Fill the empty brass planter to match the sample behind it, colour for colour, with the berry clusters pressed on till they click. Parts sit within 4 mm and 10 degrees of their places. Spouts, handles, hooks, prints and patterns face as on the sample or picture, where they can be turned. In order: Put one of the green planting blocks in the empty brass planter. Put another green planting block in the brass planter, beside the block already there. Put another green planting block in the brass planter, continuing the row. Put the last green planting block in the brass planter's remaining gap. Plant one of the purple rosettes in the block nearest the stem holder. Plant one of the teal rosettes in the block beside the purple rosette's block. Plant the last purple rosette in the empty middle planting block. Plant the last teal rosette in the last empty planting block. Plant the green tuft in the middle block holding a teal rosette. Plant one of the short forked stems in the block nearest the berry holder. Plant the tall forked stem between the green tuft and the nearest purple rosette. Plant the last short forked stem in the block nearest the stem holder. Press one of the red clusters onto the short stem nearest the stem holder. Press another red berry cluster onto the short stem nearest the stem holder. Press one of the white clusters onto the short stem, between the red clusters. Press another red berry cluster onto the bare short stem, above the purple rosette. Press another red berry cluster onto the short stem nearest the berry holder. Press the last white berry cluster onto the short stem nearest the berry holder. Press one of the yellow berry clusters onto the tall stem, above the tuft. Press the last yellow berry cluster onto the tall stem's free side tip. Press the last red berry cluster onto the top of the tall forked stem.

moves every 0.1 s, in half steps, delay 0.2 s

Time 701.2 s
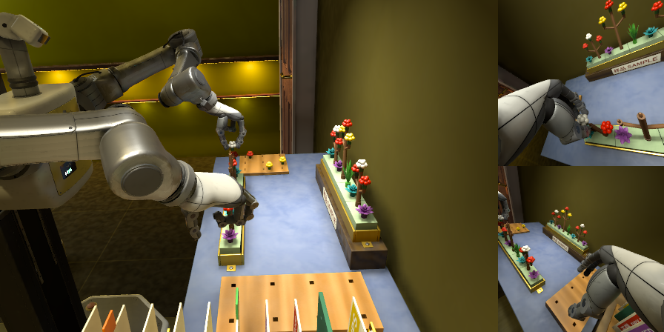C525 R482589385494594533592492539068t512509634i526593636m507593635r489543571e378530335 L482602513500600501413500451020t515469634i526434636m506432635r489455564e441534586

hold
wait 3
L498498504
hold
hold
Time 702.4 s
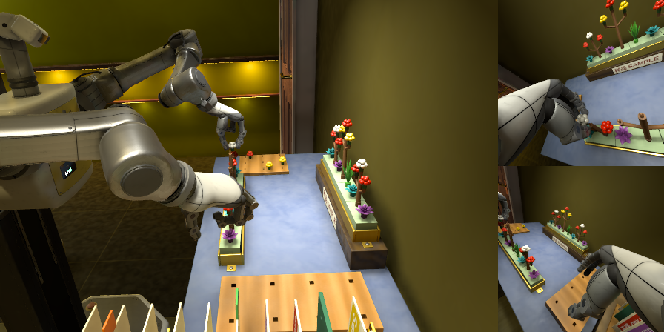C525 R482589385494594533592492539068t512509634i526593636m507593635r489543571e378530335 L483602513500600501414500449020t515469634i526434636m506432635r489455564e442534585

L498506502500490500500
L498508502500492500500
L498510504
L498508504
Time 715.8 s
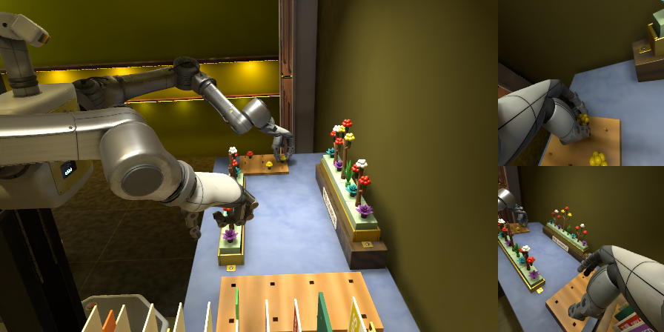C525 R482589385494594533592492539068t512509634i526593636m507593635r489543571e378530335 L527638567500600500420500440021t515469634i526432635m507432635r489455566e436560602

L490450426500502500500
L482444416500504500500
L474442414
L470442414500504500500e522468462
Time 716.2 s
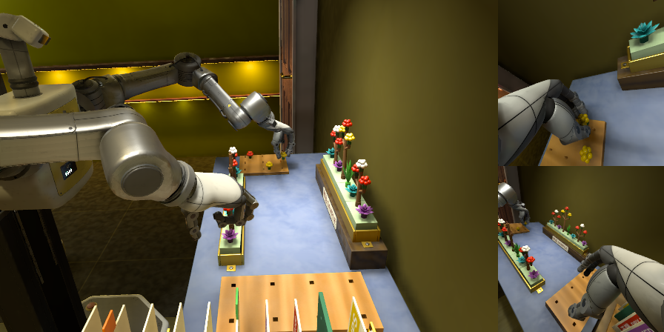C525 R482589385494594533592492539068t512509634i526593636m507593635r489543571e378530335 L526629555501600500419501441021t515469634i526432635m507432635r489455566e438556598

L466442416500504502500t500495499r500500499e520466462
L464442416500504502500t500494499m499503499e520464458
L460446418t500494499r500500499
L458446418500504500500t500494499r500499499
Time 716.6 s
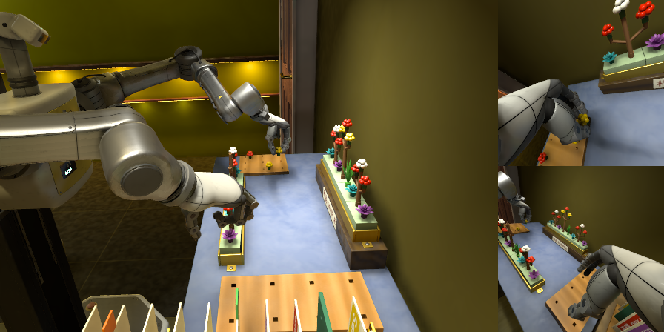C525 R482589385494594533592492539068t512509634i526593636m507593635r489543571e378530335 L519616534501600501417501444021t515469634i525432635m507432635r489455565e443547590

L456446418t500495499m500503499
L454448418500504502500
L452450418500504502500e516468448
L450452418500504502500e514464444
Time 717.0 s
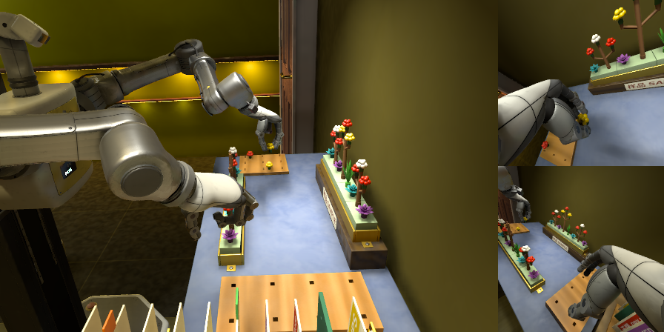C525 R482589385494594533592492539068t512509634i526593636m507593635r489543571e378530335 L510605517501600501416501446021t515468634i525432635m506432635r489455564e446541581

L446456420e514468442
L444462420500504502500e514474440
L440466420t500495499e512474438
L438472420500504500500t500496499
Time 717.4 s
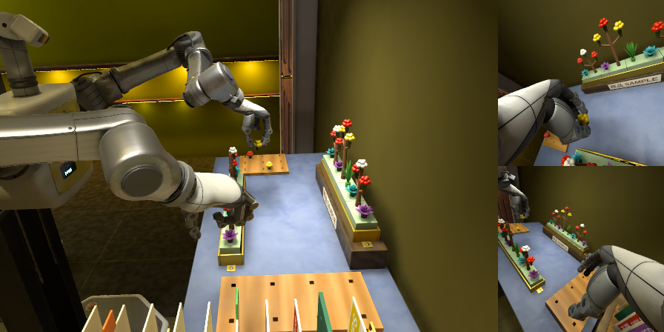C525 R482589384494594533592492539068t512509634i526593636m507593635r489543571e378530335 L500596499500600501415501448021t515469634i525432635m506432635r489455564e449534570

L438484428t500496499r500501500
L440496438500502502500t499496499r500501501
L450506454500502502500t499496499m500502499
L462514470t499496499e500484464
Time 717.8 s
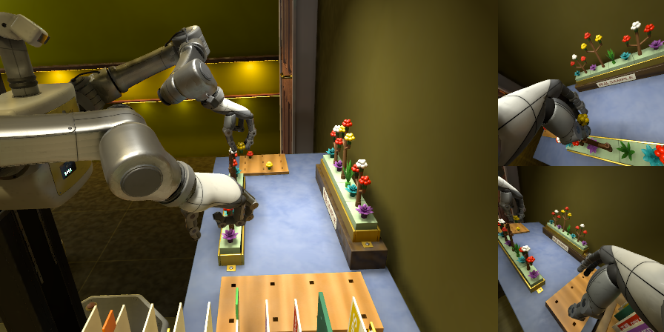C525 R482589384494594533592492539068t512509634i526593636m507593635r489543571e378530335 L488593485501600502414501449021t515469634i525432635m506432635r489455564e450530560

L478516484t499496499e496480476
L488512494500502500500t499495499e496486486
L496508500t499495499e500496494
Lt499496499
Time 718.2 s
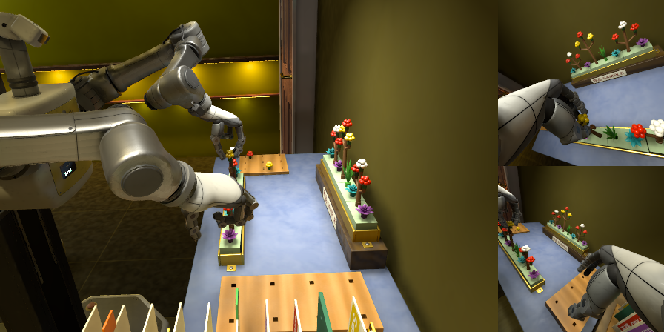C525 R482589384494594533592492539068t512509634i526593636m507593635r489543571e378530335 L482596478500600502413501450021t515469634i525432635m506432635r489456565e450527552

Lt499496499
Lt499496499
Lt499496499
Lt499496499
L496500502t499496499
L496502502t499496499
L496504500t499496499
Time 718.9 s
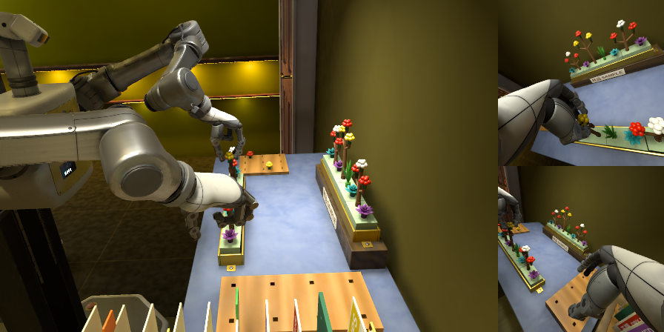C525 R482589384494594533592492539068t512509634i526593636m507593635r489543571e378530335 L482596478500600502413501451021t515469634i525432635m506432635r489456565e450526552

L496506500t499496499
L498508500t499496499
L498510502t499496499
L498508504t499496499
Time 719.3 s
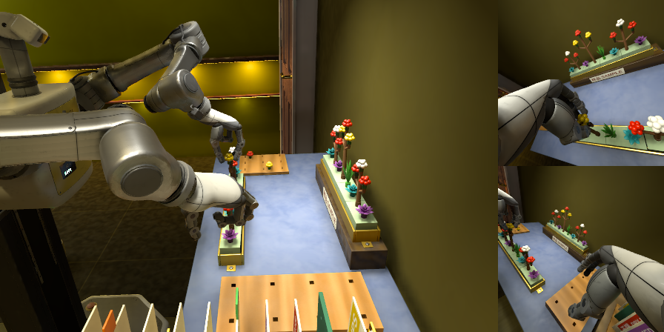C525 R482589384494594533592492539068t512509634i526593636m507593635r489543571e378530335 L482597478500600502413501451021t515469634i525432635m506432635r489456565e451527552

L498504504t499496499
Lt498496499
Lt498496499
Lt498496499
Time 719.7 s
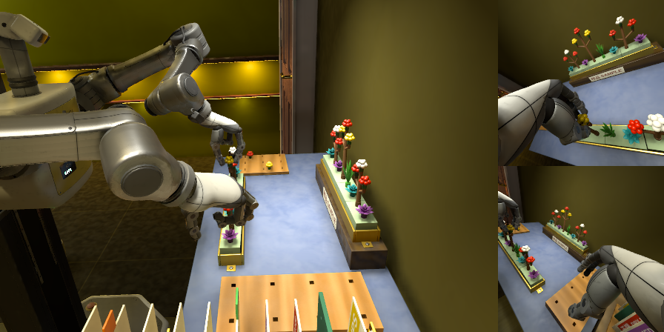C525 R482589385494594533592492539068t512509634i526593636m507593635r489543571e378530335 L482599478500600502413501451021t515469634i525432635m506432635r489456565e451528552

L498498500t499494498m500503499r500500501
L498502496502502500500t499487496i499506498m500506498r499500500
L500506492506504502500t500487497r500500499
L500504494t500497500i500502500m500502500r500500499
Lt500502500i500499500m500499500
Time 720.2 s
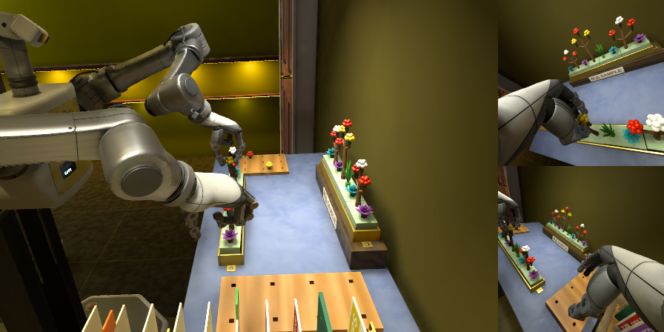C525 R482589385494594533592492539068t512509634i526593636m507593635r489543571e378530335 L482600477500600503413501452020t516468634i525433635m507432635r489456565e452529550

L496498502t500502500i500499500m500499500
Li500498500m500499500
Lt500501500m500498500
Lt500503500i500497500m500497500
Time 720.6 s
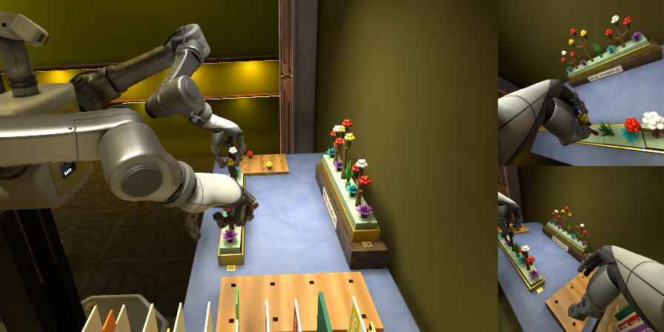C525 R482589384494594533592492539068t512509634i526593636m507593635r489543571e378530335 L482600477499600505412501452023t515470634i526432635m507431635r489456565e452529549

Lt500502500i500497500r500500501
Li500497500m500498500r500501504
Lr500501505
L498496502t500498500i500501500m500501500r500501505
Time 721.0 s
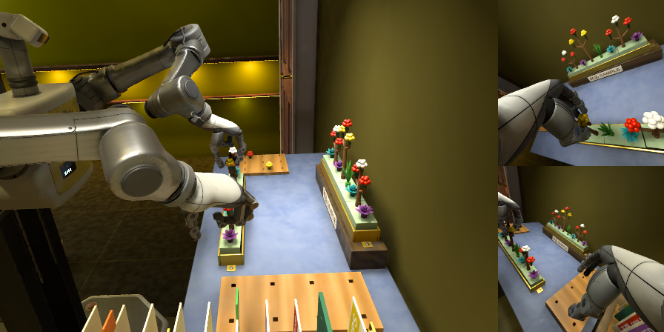C525 R482589384494594533592492539068t512509634i526593636m507593635r489543571e378530335 L482600477499600505412501452028t515472634i526428635m507428635r489456565e452529549

L500486502494498498500t500496500i500502500
L502478504490496498500t500499500i500501500m500501500
L500482504492496498500t500497500i500502500m500501500
L498492502496498500500t500501500i500501500
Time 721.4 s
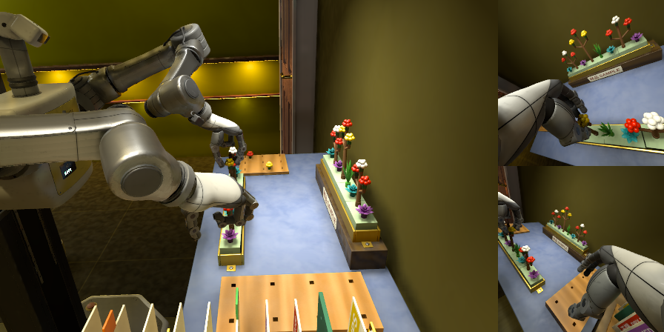C525 R482589384494594533592492539068t512509634i526593636m507593635r489543571e378530335 L482599477500600502413501451025t515470634i526428635m507428635r489457571e451528551

Li500499500
Lt500499500i500502500m500501500
Lt501496500i500504500m500504500
Lt500493498i499504499m500503499
